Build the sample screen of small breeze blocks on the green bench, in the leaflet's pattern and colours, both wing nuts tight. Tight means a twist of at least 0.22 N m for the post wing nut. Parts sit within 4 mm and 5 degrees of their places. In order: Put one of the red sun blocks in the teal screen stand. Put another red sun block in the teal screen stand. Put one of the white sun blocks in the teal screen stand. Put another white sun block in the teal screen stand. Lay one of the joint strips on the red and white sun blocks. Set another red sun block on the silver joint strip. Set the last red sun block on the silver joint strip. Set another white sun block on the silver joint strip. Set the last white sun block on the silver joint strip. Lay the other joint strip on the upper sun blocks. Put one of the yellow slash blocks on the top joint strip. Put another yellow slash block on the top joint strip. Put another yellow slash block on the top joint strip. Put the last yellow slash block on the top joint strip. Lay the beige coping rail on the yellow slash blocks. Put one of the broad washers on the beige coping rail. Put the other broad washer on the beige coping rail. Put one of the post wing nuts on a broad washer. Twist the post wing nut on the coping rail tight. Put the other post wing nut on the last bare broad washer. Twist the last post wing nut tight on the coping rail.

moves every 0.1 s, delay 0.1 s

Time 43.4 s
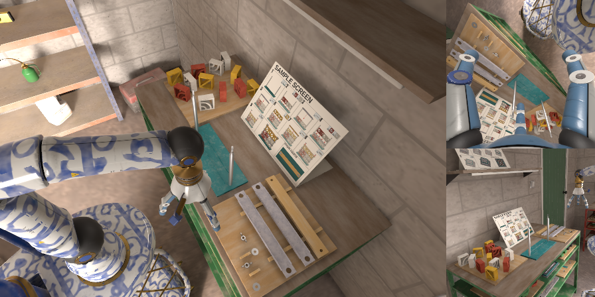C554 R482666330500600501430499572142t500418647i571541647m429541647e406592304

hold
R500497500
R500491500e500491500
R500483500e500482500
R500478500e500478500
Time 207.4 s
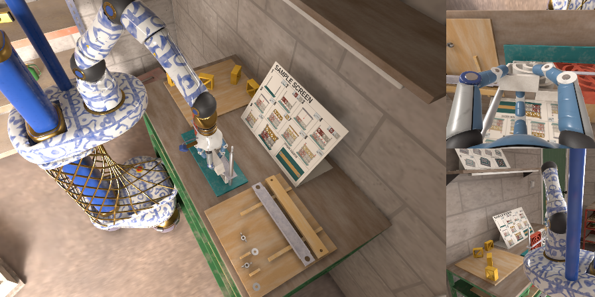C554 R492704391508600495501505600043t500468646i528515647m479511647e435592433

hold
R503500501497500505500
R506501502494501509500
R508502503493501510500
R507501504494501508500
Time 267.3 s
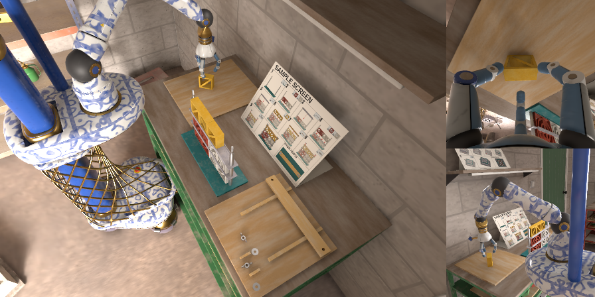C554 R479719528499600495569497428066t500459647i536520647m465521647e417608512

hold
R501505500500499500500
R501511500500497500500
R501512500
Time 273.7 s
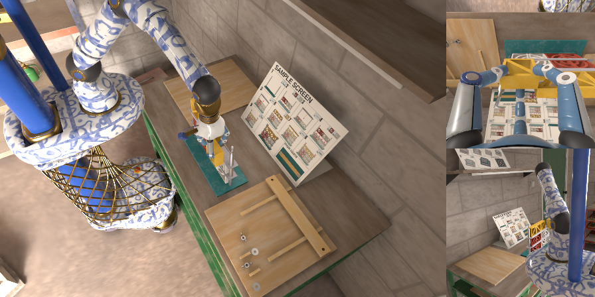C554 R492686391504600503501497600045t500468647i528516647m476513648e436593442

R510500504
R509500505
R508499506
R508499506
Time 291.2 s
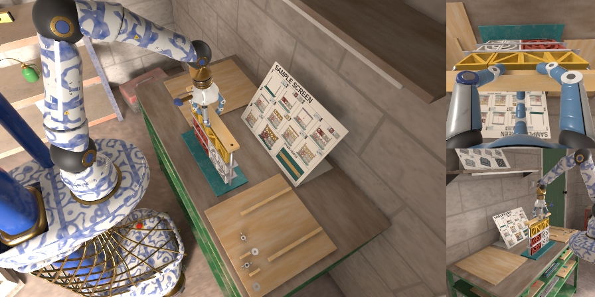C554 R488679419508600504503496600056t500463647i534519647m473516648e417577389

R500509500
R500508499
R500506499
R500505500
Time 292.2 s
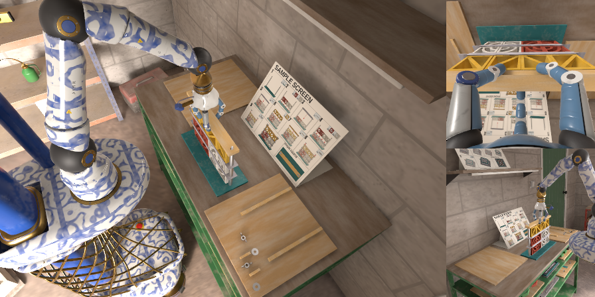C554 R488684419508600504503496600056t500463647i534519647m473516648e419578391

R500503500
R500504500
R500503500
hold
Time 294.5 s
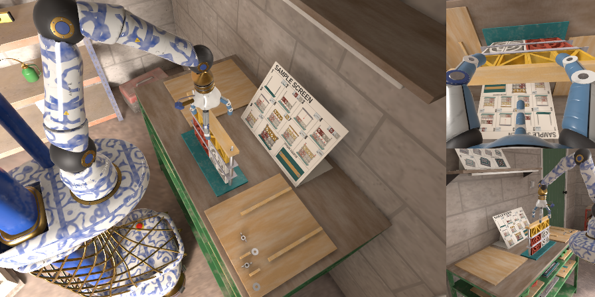C554 R490680413508600503512496599124t500431647i561535647m439535647e418577388

R522492445499523501500t500505500i491494500m509495500
R523492443499524501500t500505500i490494500m510494500
R524492442500525501500t500506500i489494500m510494500
R524492442500526501500t500507500i490494500m510494500
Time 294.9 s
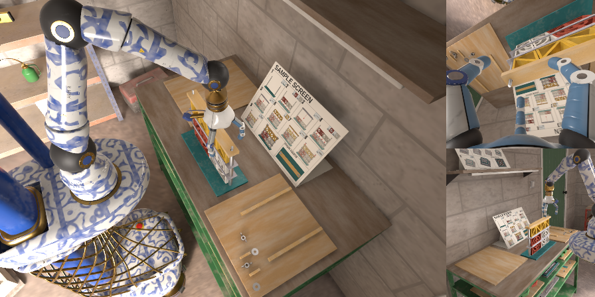C554 R500676389506600501546496589102t500438647i549529647m450529647e422577386

R523492442499525501500t500508500i490494499m510494500
R523494442499525501500t500508500i490494495m510494496e528513501
R524498442500526501500t500508500i490494491m510494492e533516501
R523510446500527500500t500509500i489494488m511494488
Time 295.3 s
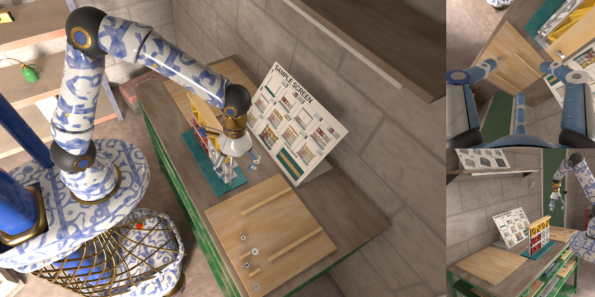C554 R511673363504600499577498564076t500447647i536521644m463521645e433581385

R521525450500528500500t500510497i490494490m510494489
R517539457500527500500t500512492i491495494m510494493
R514549464500526500500t500512488i497498498m503498497
R512553468500525500500t500512489i496498500m503498499e539535493
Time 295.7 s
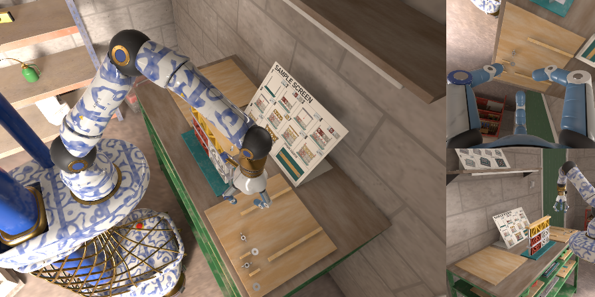C554 R520686342501600499596499527048t500461641i524514633m475514633e452592382

R513553470500525499500t500510493m502499500e536537490
R512554471500525499500t500508497e533538486
R511552471501523499500t500501502i497498498m503499499e530539483
R510546476501519499500t500501501i490494494m510494495
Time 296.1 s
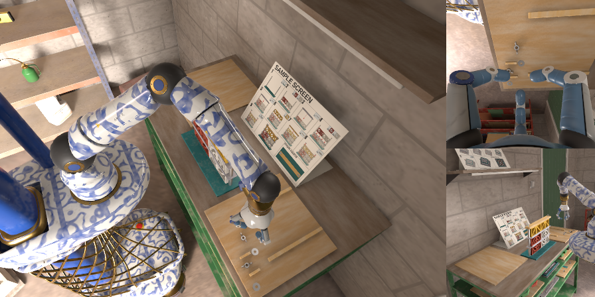C554 R525710328500600499599500489036t500473632i522513633m477513632e468609377

R507541484500514499500t500497499i501500500m501500500
R504535492500508499500t500503498i502501501m499500501
R502531497500503499500i505503503m495503503
R501524500499501499500t500503500
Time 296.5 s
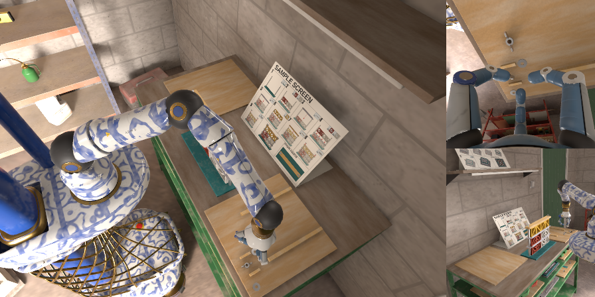C554 R528727322499600501596501471033t500473632i520511631m480511632e477623371

R500517501
R500509501500500499500
hold
hold
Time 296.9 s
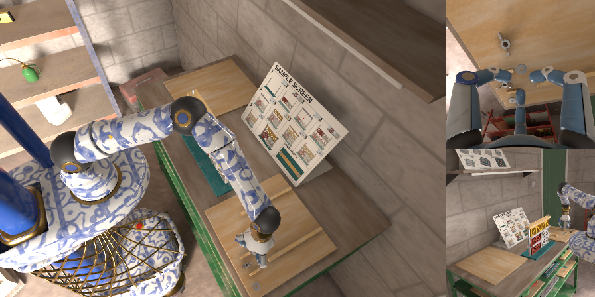C554 R528733322500600500596500470034t500475632i521512632m478513633e479627369

hold
hold
R501508501
R502517502500499500500
R502518501
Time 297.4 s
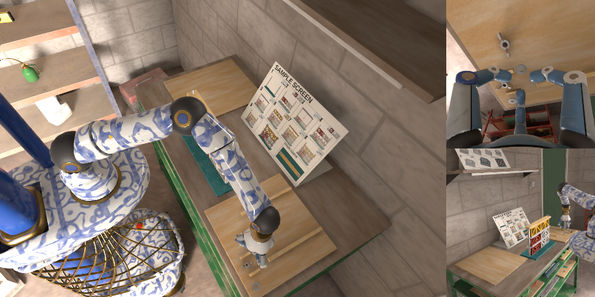C554 R528735322500600500596500470034t500475632i521512632m478513633e479628369

R501514500
R501511501
R500510501
hold
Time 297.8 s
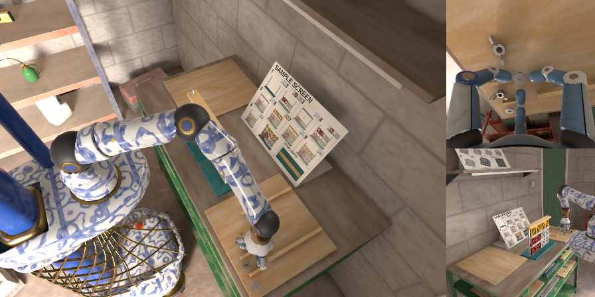C554 R529742322500600500596500471034t500475632i521512632m478513633e481632368

R500501500
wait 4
R500501500
R500502500
R500503500
hold
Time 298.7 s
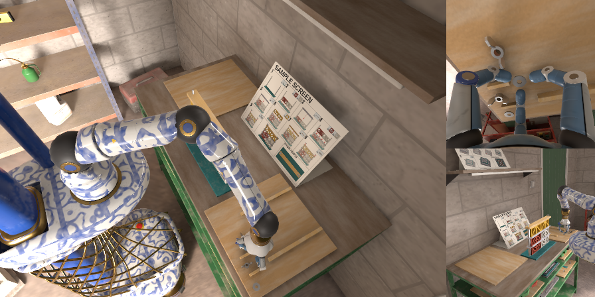C554 R529743322500600500596500471034t500475632i521512632m478513632e481633368

hold
Rt500505501i496498501m504498501
hold
Rm504498500
R500502500t500503500i496498500m504497500
Rt500503500i496498500m504497500
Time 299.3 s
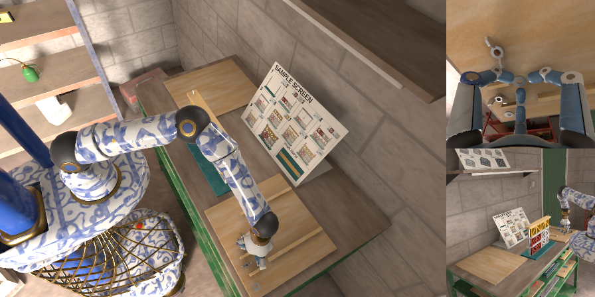C554 R529743322500600500596500471026t500479633i518510632m481511632e481633368

Ri496498500m504498500
Rt500503500i496498500m504498500
Rt500503500i496498500m504498500
Rt500499500i500499500m501500500
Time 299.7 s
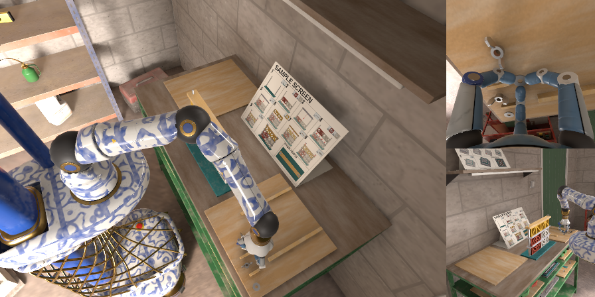C554 R529743323500600500596500471018t500482632i514508632m486508632e481633368

R500503500t500501499i497498498m503498498
Rt500502498i496498497m504498497
R499502500
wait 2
R500497500
R499492500
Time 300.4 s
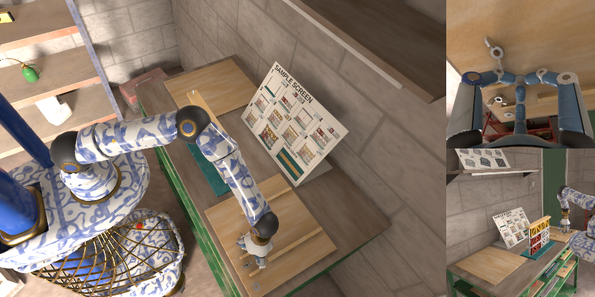C554 R529743323500600500596500471018t500482632i514508632m486508632e481633368

R497490503500498500500
R493489508500495500500
R486486518500489500500
R478482527500483501500
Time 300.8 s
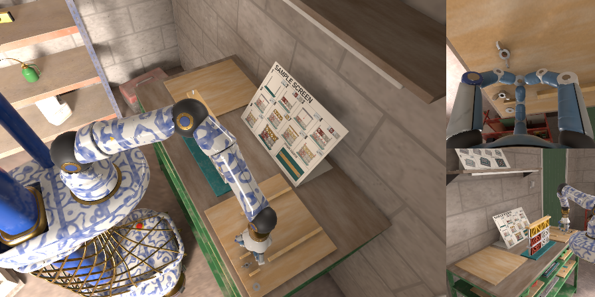C554 R527739325501600500597499477018t500482632i514508632m486508632e480629370

R471476536500477501500
R467473542500473501500e472458526
R464472545500472501500e467458525
R463471546500472502500e463458522
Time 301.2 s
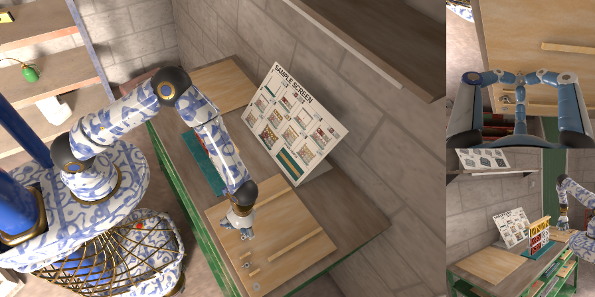C554 R514728341501600500599499513018t500482632i514508632m486508632e470612379

R464471545500472502500e461461518
R464472545500471502500e457464515
R464472546501471502500e454467512
R465471546501472501500e453469508
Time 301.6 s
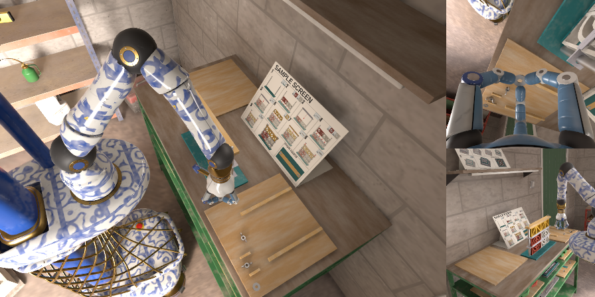C554 R497715361501600500584499554018t500482632i514508632m486508632e452594387

R467471546500472501500e452472504
R468471548500471502500
R469471549500471502500
R470471550500471501500
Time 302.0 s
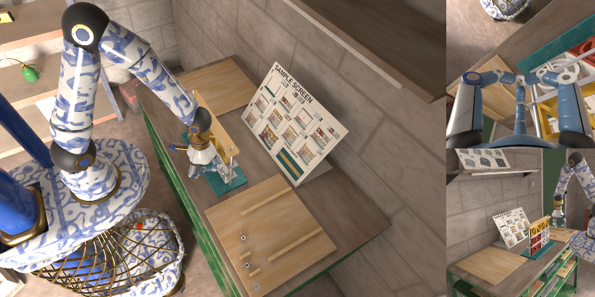C554 R482703382501600500553500584018t500482632i514508632m486508632e430581388

R472471551500472501500
R472471551500472501500
R472471550500471501500
R472471550500471501500
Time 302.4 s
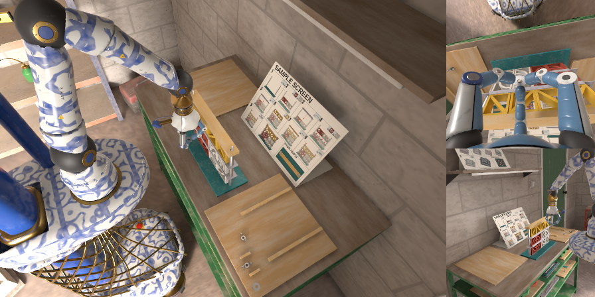C554 R469690404501600500513500599018t500482632i514508632m486508632e414574381

R474472551500473501500
R478473552500474501500
R488479550501479501500
R501486546501486501500
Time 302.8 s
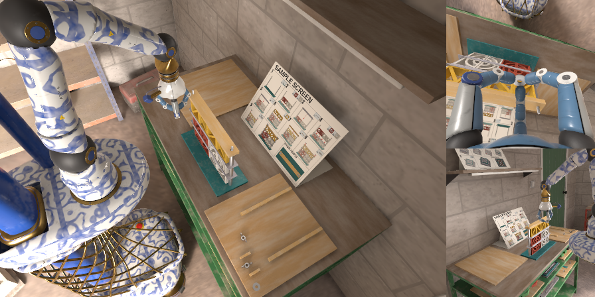C554 R458678426501600499472501596018t500482632i514508632m486508632e408573378

R513492541500492501500e505510534
R520497538500496500500
R523500535501498500500
R524501531
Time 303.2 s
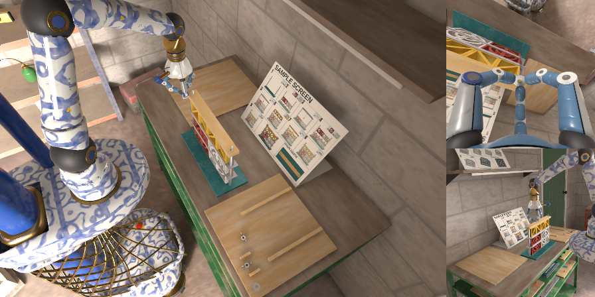C554 R464675444500600499461501592018t500482632i514508632m486508632e411577392

R520500523
R513500515
R507500507
R502500502
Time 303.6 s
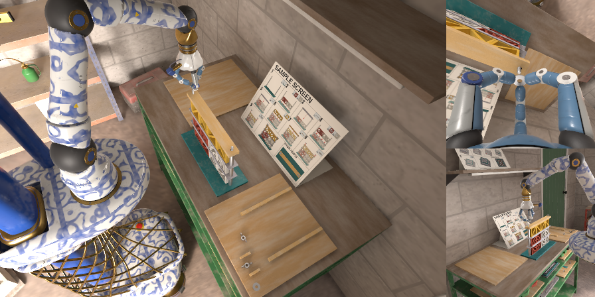C554 R471675453499600499461500592018t500482632i514508632m486508632e416583402

hold
hold
hold
R499507499
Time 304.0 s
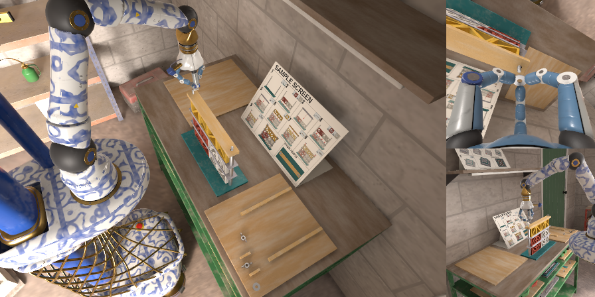C554 R471675453500600500461500592018t500482632i514508632m486508632e416583402

R498513497
R499514497
R499511498
R500508499
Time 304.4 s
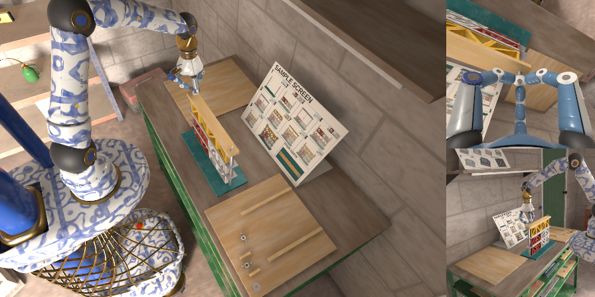C554 R471680452500600500461500592018t500482632i514508632m486508632e416583403

R500506499
hold
hold
hold
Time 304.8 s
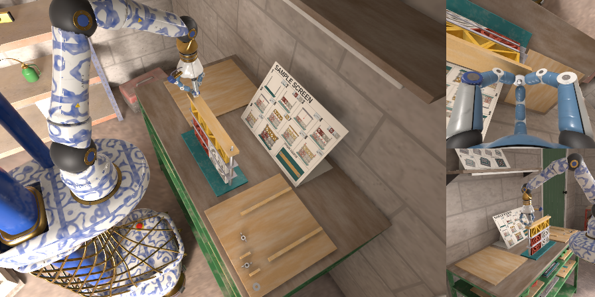C554 R471683452500600500461500592018t500482632i514508632m486508632e417584404

R500500500
hold
R500504500i497497498
R500508500
R500509500
R499508499
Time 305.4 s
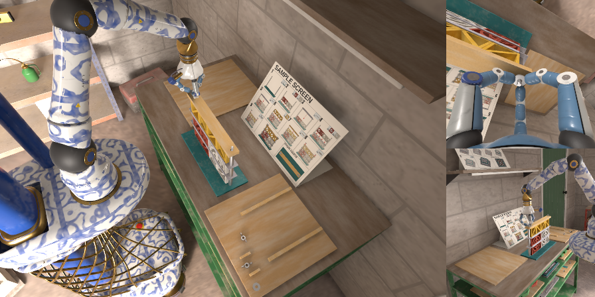C554 R471685452500600500461500592018t500482632i514508632m486508632e417584404

hold
hold
R500500500500500500500
hold
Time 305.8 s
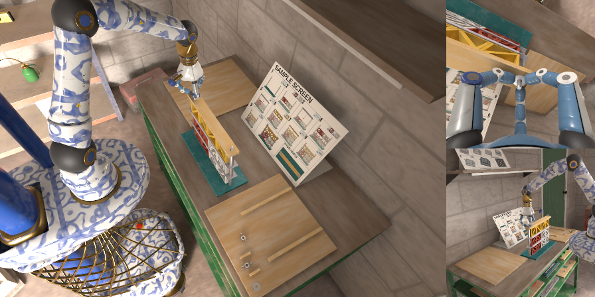C554 R471686452500600500461500592018t500482632i514508632m486508632e417585405

hold
hold
R500500500
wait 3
Rm504497498
R500501500t500501499i498499499m502499499
R500503499t500499500i501500500m500501500
Ri501501500m499501500
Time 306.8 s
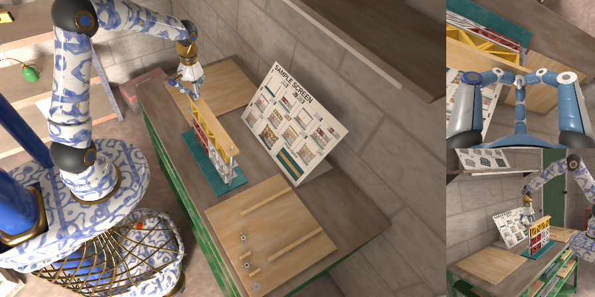C554 R471686452500600500461500592018t500481632i514508632m486508632e417585405

Rt500498500i502501500m498501500
Rt500497501i503501501m497501501
Rt500495501i504502501m496502501
Rt500493502i507504502m493504502
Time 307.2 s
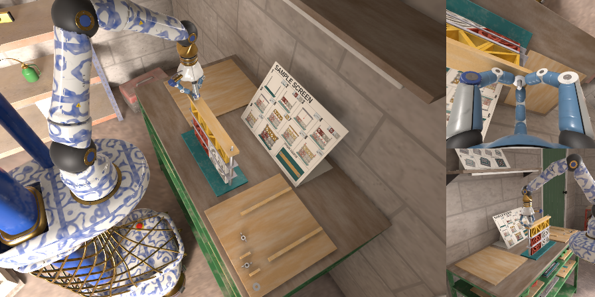C554 R471686452500600500461500592020t500481631i515508631m485509631e417585405

R500502500t500493502i508505502m492504502
Rt500494502i508505502m493504502
Rt500495502m494504502
Ri505503502m495503502
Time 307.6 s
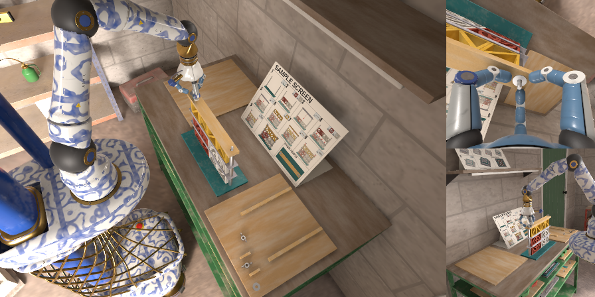C554 R471686452500600500461500592033t500475632i521512631m479512632e417585405

hold
Rt500500502i501501502m499501502
Rt500504499i498499499m503499499
Rt500507498i493496497m508496497
R500497500t500510496i489493494m512493494
R500487500t500506498i492495496m507495496
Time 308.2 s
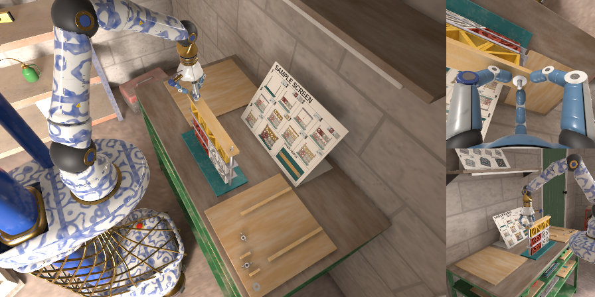C554 R471686452500600500461500592030t500477631i520512631m480512631e417585405

R495482495t500495502i505503503m494503503
R490484487i508505505m491505505
R489490484t500493503
R493496491
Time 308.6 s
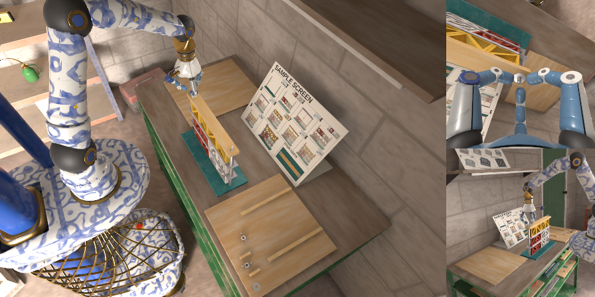C554 R468680449500600500461500592027t500478631i518511631m482510631e415581400

hold
hold
hold
R501498501
